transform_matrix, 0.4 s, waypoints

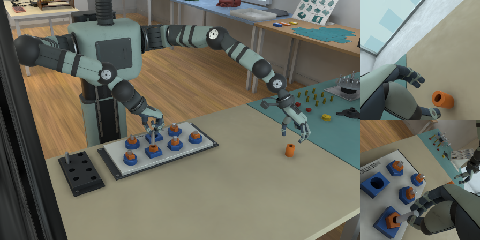R 460 3 114, 0 0 -100, 8 100 0, 6, tips 13 30 104, 20 49 105, 6 49 105, -8 33 50. L 688 451 82, 0 0 -100, -93 -36 0, 50, tips 13 -8 104, 20 -70 105, 5 -71 106, -8 -34 55. Base. Camera 1344 -406 698, -75 44 -49, 50 87 1
right matrix: -0.997 0.078 0.001 0.460 0.078 0.997 0.003 0.003 -0.001 0.003 -1.000 0.114; gripper: 0.006; thumb: 0.013 0.030 0.104; index: 0.020 0.049 0.105; middle: 0.006 0.049 0.105; ring: -0.008 0.033 0.050
left matrix: 0.364 -0.931 0.002 0.688 -0.931 -0.364 -0.001 0.451 0.001 -0.002 -1.000 0.082; gripper: 0.050; thumb: 0.013 -0.008 0.104; index: 0.020 -0.070 0.105; middle: 0.005 -0.071 0.106; ring: -0.008 -0.034 0.055
base: 0.000 0.000 0.000

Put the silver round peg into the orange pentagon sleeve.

right matrix: -0.997 0.078 -0.015 0.459 0.078 0.997 0.021 0.003 0.016 0.020 -1.000 0.105; gripper: 0.000; thumb: 0.013 0.035 0.102; index: 0.020 0.046 0.104; middle: 0.005 0.047 0.104; ring: -0.008 0.034 0.049
left matrix: 0.397 -0.918 0.001 0.689 -0.918 -0.397 -0.002 0.451 0.002 0.000 -1.000 0.051; gripper: 0.045; thumb: 0.013 -0.011 0.104; index: 0.020 -0.069 0.105; middle: 0.005 -0.069 0.106; ring: -0.008 -0.033 0.055
